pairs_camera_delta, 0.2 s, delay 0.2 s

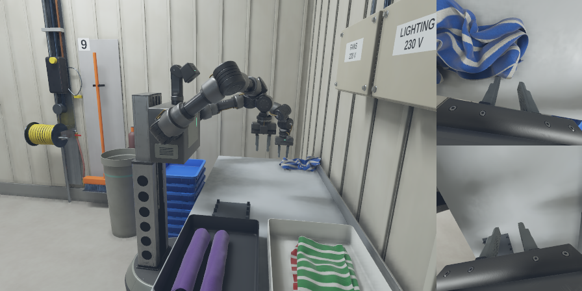R 206 14 1296, -2 97 25, 99 6 -15, 38. L 410 64 1771, -2 97 25, -99 -5 14, 37. Base. Camera 558, 1 -97 -25

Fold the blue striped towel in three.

R: position x=+0 y=+0 z=+0 | L: position x=+0 y=+35 z=+10 rotation rx=+0.0 ry=+0.0 rz=-0.2 | base forward=+0 left=+0 turn_left=+0.0
